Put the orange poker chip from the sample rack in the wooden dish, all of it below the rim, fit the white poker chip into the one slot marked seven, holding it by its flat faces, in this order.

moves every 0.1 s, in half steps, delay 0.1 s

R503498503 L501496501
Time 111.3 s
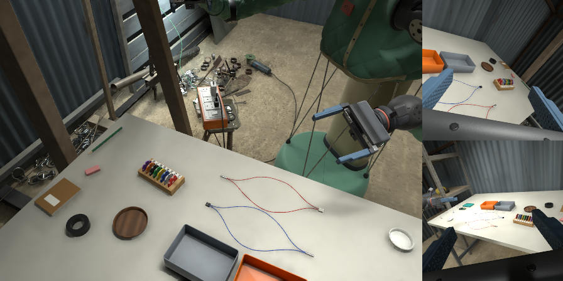C545 R483604507513507401401501487110e526666656 L567627380406512469467470590110e734669384

R503494503 L501494501
R501486501e499492493 L503484503e493488496
R500472503e499478493 L503472503e494474497
R501462504e500466494 L503462503e494462497
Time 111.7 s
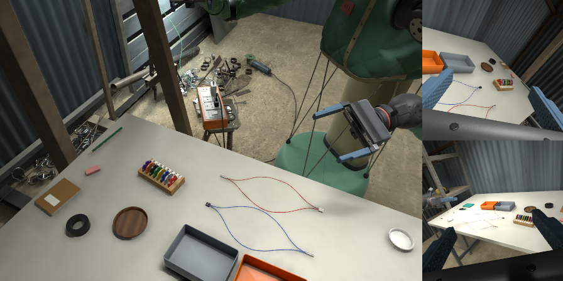C545 R483602507513507401401501487110e526665655 L567625380406512469467470589110e734668384

R503454503e497460494 L501452501e493454493
R503444503e493454493 L501442501e490448487
R501442501e493452493 L501442501e490448487
R500450503e497458494 L503452503e493454493
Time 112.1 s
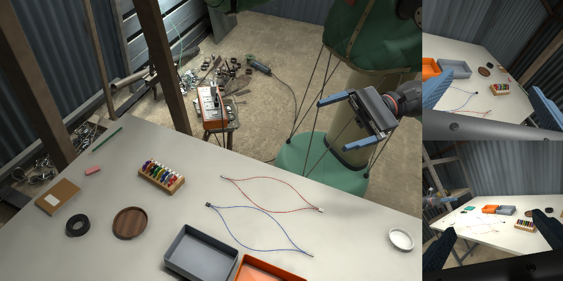C545 R483591507513507401401501487110e526654655 L567614380406512469467470590110e734656383

R500454503e497460494 L501454504e493456496
R503454503e500460494 L501454504e492456494
R503458503e500462494 L501456501e493458496
R503456503e500462494 L501456501e493456496
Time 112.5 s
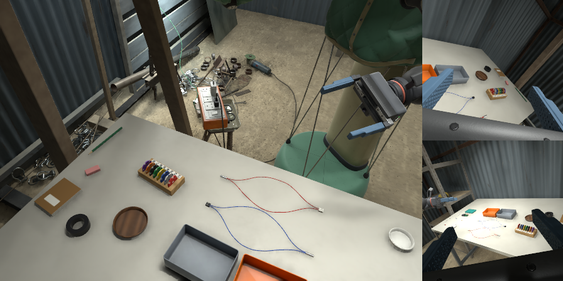C545 R483582507513507401401501487110e526645655 L567605380406512469467470589110e734647383

R500454503e497460494 L501454501e493456496
R501454504e497460494 L503454503e493456496
R501456504e499460496 L503454503e493456496
R503454503e497460494 L503454503e494454494
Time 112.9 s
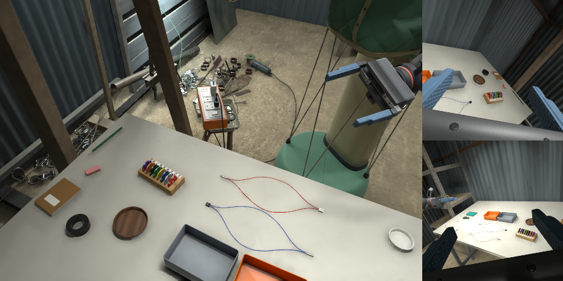C545 R483573507513507401401501487110e526636656 L567596380406512469467470589110e734638383

R501454501e497460494 L501454501e493454493
R501458501e499462493 L501456501e492458494
R501458504e500462494 L501456504e493458496
R501458504e500462494 L501458504e493458498
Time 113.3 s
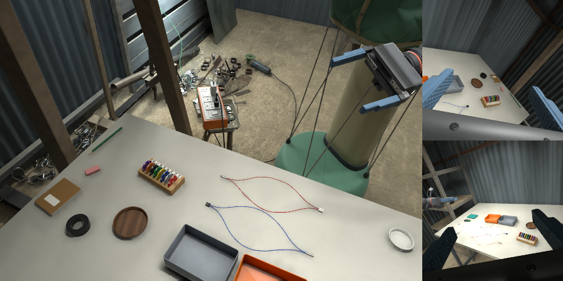C545 R483565507513507401401501487110e526629655 L567588380406512469467470589110e734632383

R503464503e503464494 L503464503e496464501
R503476503e503476494 L503474503e494474500
hold
hold
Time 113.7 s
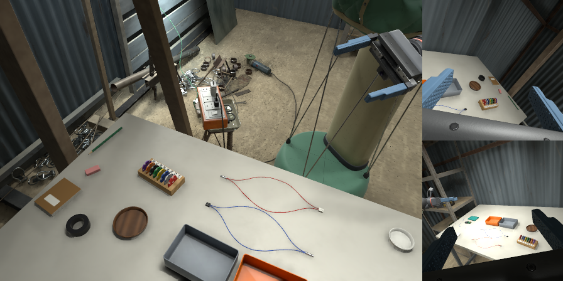C545 R484559507513507401401501487110e527621656 L567582380406512469467470589110e735624384

hold
L501494501
hold
L500498503500500500460
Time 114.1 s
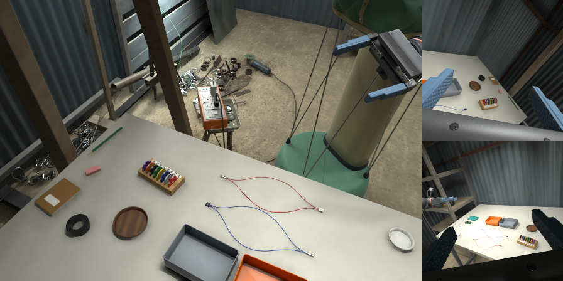C545 R483559507513507401401501487110e527621656 L567582380406512469467470589110e734624384

L486506505499498496460
L466518508497494491460
L449528510497492489460e429490452
L440532510496490487460e419484447
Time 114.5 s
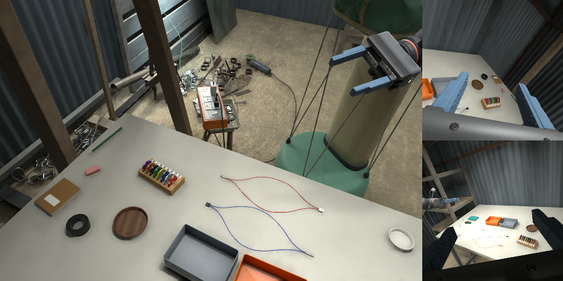C545 R483559507513507401401501487110e527622656 L560587381407517466462473589049e726624379

L436534511495490486460e409490451
L437536513498490486479e403508465
L439538514498490486500e393540486
L433540514496490484500e381560503
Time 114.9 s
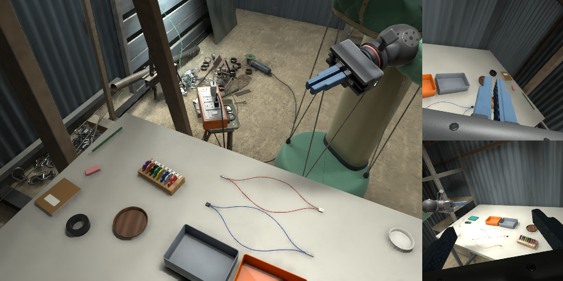C545 R483559507513507401401501487110e527621656 L546595383413525458453479586006e708626372

L426544515496490482500e371562510
R500496503 L419544514496488482500e367554514
L415550515495486480500e362554521
L413552516495486480500e362550529
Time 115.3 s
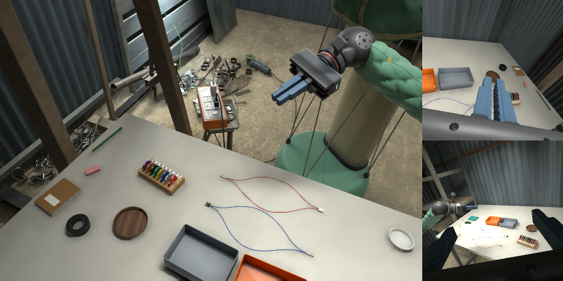C545 R483559507513507401401501487110e527621656 L529605385421535450443489582006e682637375

L410552516495486480500e362546535
L410550516496486479500e366538539
L410552516496486479500e369530542
L415552515495486480500e380522542
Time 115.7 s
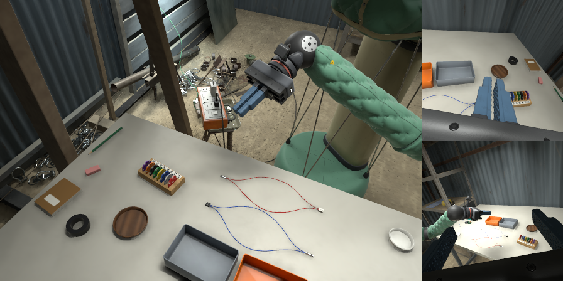C545 R483559507513507401401501487110e527621656 L510617388433544441435502576006e655645383

L415552515495486480500e383518545
L413552513495486480500e383512548
L415550512496486482500e388506548
L415552512496486482500e391502551
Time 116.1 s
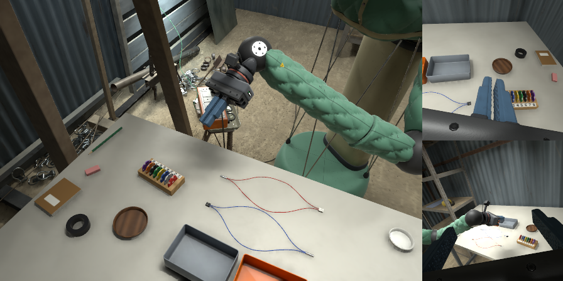C545 R483559507513507401401501487110e527621656 L491629391446550432428514568006e632648392

L415556512496486482500
L420560512496488482500
L425564511496488482500
L429568510496488484500
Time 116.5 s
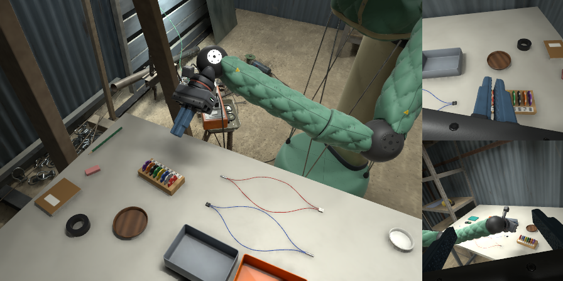C545 R483559507513507401401501487110e527621656 L473642394460554426425527560006e612647403

L432578510496490484500
L442578508498492486500
L450570509497492489500
L463556505499494493500
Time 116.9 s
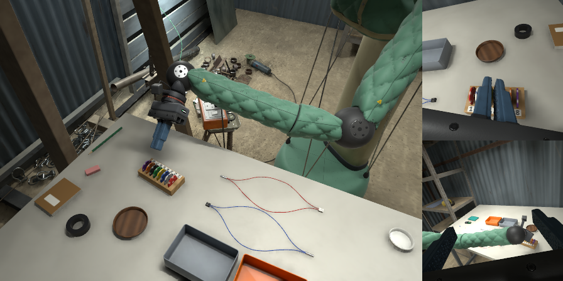C545 R483559507513507401401501487110e527621656 L459658396472556422424537554006e598645413

L476540504500496494500
L489524500
L497508500
L501500499500500500500
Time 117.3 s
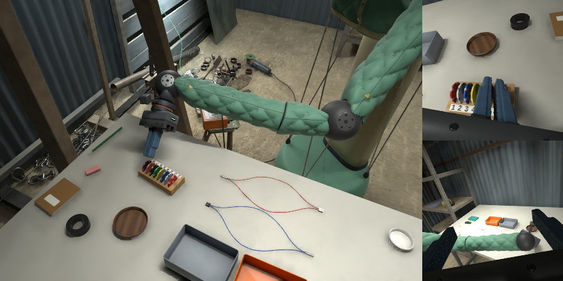C545 R483559507513507401401501487110e527621656 L455664397475556421424539552006e594644417

hold
hold
hold
hold
L506494497
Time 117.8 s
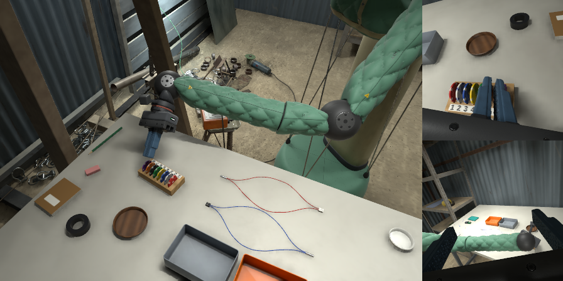C545 R483559507513507401401501487110e527621656 L455664397475556421424539552006e593644417

L507494496
hold
hold
hold
hold
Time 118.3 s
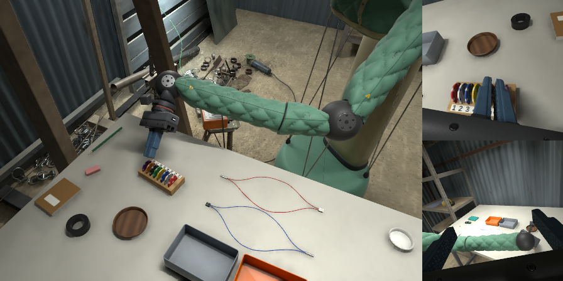C545 R483559507513507401401501487110e527621656 L456664396475556421424539552006e594644417

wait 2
L501500499503500503500
L501504499507500510500
L503508497510500513500
L506510497511500514500
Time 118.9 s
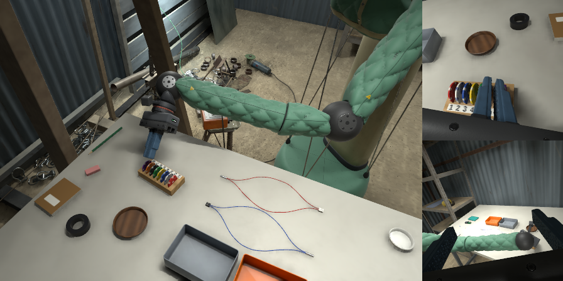C545 R483559507513507401401501487110e527621656 L455665396472558423422533553006e596645417

L503510497510500516500
L501508499507500513500
L501508501
L501508501
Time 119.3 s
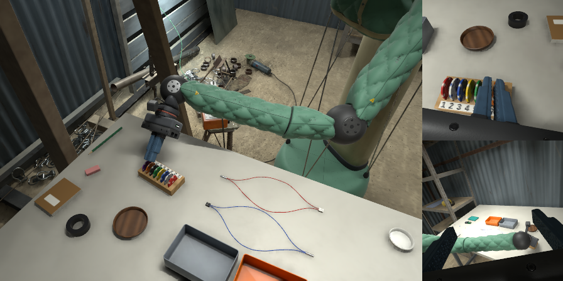C545 R483559507513507401401501487110e527621656 L456668396468560427420524555006e598648417

L499506501
L499504501
L501502501
L504502499501500501500
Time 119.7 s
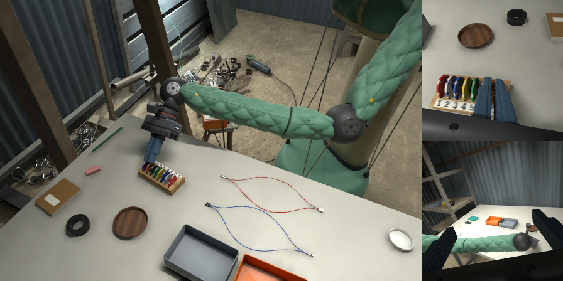C545 R483559507513507401401501487110e527621656 L455669397467559426420524555006e598648417

L503500500503500503500
L500500500504500504500
L499500501508500512500e498508516
L500500500512500519500
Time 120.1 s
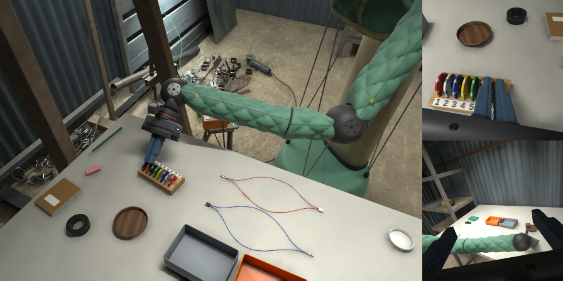C545 R483559507513507401401501487110e527621656 L455670397465561429419518555006e599649418

L506502500512500519500
L508506500510500516500
L507510502508500512500
L506508503507500510500
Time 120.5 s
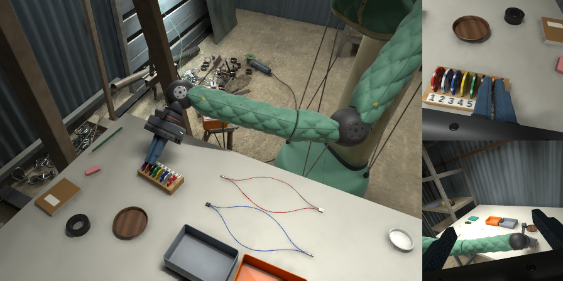C545 R483559507513507401401501487110e527621656 L455671397458561433417505556006e604652418

L506508503505500509500
L506506503
hold
L503498500501502501500
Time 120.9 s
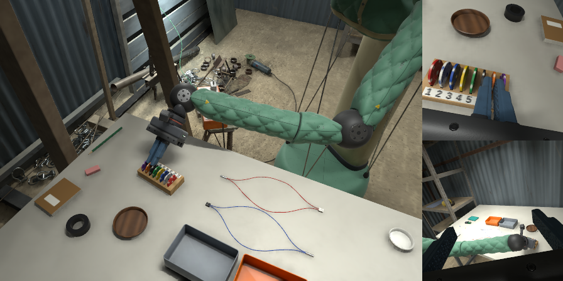C545 R483559507513507401401501487110e527621656 L456673398456561435417500556006e606654419

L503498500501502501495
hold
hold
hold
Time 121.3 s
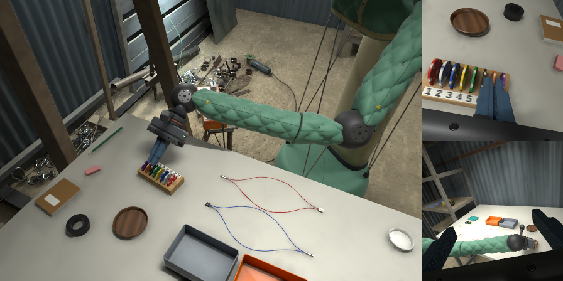C545 R483559507513507401401501487110e527621656 L456673398455561435418500557003e606654418

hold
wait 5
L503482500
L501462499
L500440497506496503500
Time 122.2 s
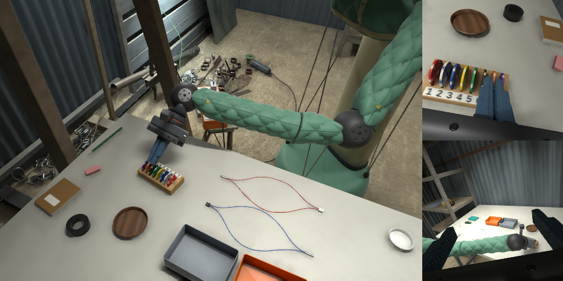C545 R483559507513507401401501487110e527621656 L456670398455561435418500557003e606653418

L502430490513494507500
L499442467526490516500
L496462438539484526500
L492484422546482531500
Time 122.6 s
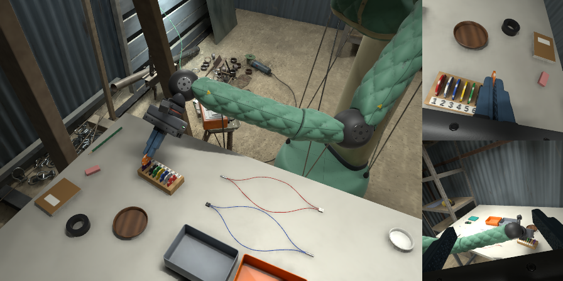C545 R483559507513507401401501487110e527621656 L455659392452567443415481549003e605652416

L491498415549482531500e491498508
L491504415547482529500e488498508
L491504415546482531500e486494505
L491506415546482531500
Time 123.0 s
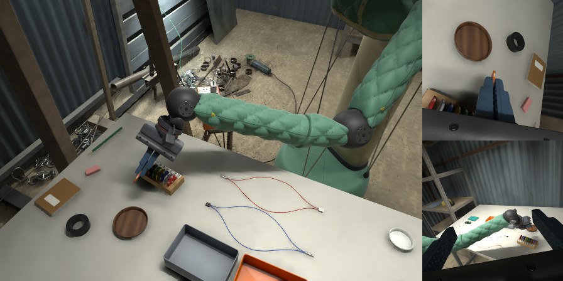C545 R483559507513507401401501487110e527621656 L452660376445573460417452528003e605652417

L492514419546482531500
L495532428545482529500
L496550438542482529500
L497552456533486523500
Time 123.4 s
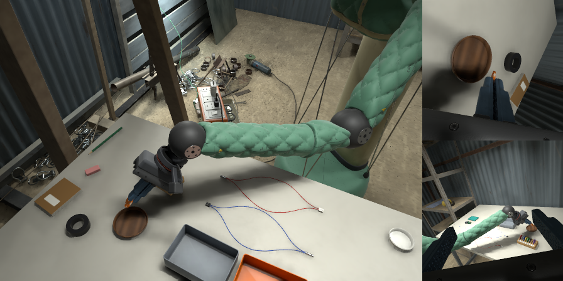C545 R483559507513507401401501487110e527621656 L450667358432570477430429494003e603652417

L499542473522490515500
L502522487510496507500
L504506496503498503500
hold
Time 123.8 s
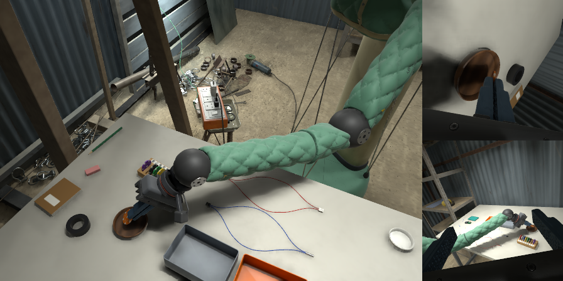C545 R483559507513507401401501487110e527621656 L450673354428567482435426483003e604652418

hold
L501506499
L501514499e481492507
L501518499
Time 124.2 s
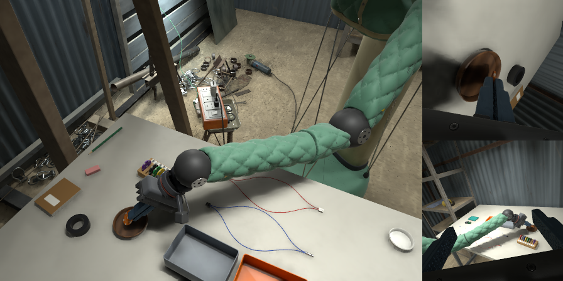C545 R483559507513507401401501487110e527621656 L450674354428567481435426483003e604652418

L503514500500500500526
hold
hold
hold
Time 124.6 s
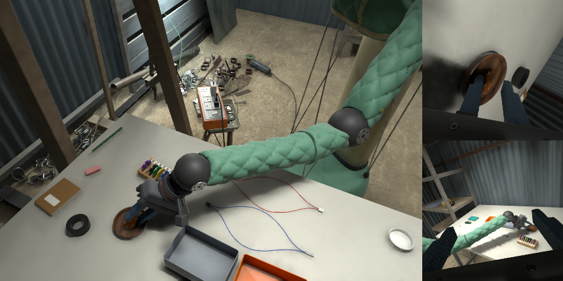C545 R483559507513507401401501487110e527621656 L450677354428567481435426483029e603653419

hold
hold
L515492505
L528480509497502497500
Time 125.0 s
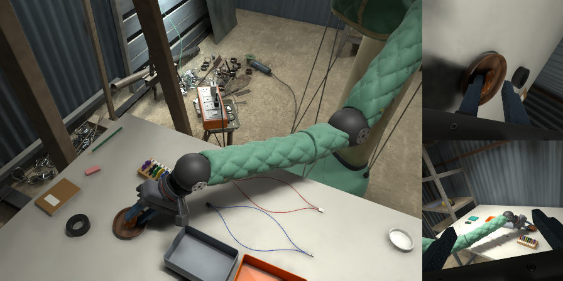C545 R483559507513507401401501487110e527621656 L450677354428567481435426483029e603653419

L529454511489506491500
L519428515479510484479
L516422523470512474500e484474477
L520432533463516467500e482474478
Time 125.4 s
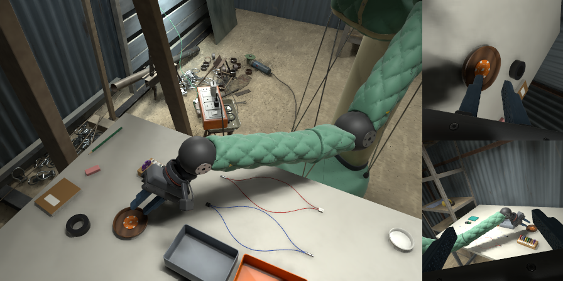C545 R483559507513507401401501487110e527621656 L455665358435572476426432498008e607653416

L522456540458518462500
L524480543457518461500
L526494544456520462500
L526500544456520462500
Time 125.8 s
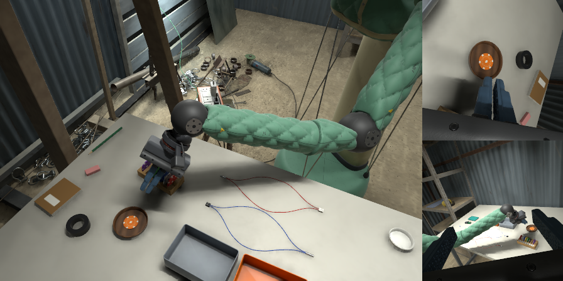C545 R483559507513507401401501487110e527621656 L460659367451577459413459527005e608650410

L526502544457518461500
L524500546456518459500e485486495
L526502547454518461500
L524504546456518462500
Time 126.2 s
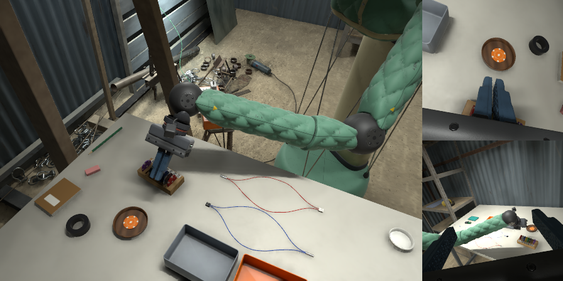C545 R483559507513507401401501487110e527621656 L464660376464573442411492545005e608648408

L523508542458518462500
L522516537460518464500
L519524529467514471500
L515526519478508480500
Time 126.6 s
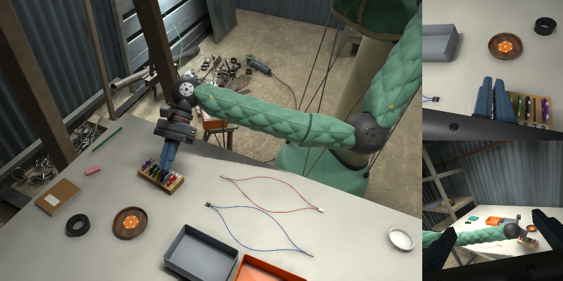C545 R483559507513507401401501487110e527621656 L469664385474559424421533552005e608646405

L508516509490504490500
L503504503497502497500
hold
hold
hold
